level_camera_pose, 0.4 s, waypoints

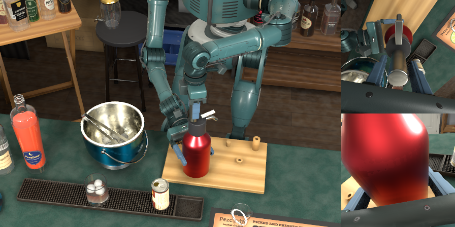R 73 1383 1218, 42 26 -87, -90 0 -44, 90. L 57 1173 1221, -1 100 1, 17 1 -99, 42. Base. Camera 1467, -1 70 72, 100 1 0
R518846554542526413410500456090 L514793555499600501517501401042 B500500500

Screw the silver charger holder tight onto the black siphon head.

R518846554542527413410501457084 L514793555499600501516501401000
